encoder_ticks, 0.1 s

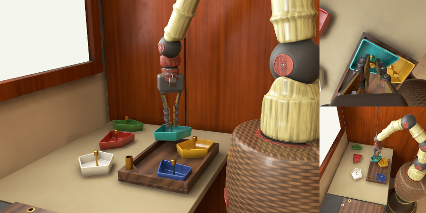R joints 48 9 39 100 0 32 34, 357 -359 121, 0 0 -100, -99 -15 0, 14. Torso joints 255. Base. Camera 333 893 517, 5 -96 -26, -100 -5 -3
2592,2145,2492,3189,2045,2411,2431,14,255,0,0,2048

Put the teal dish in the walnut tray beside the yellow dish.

2588,2146,2492,3189,2045,2411,2441,0,255,0,0,2048
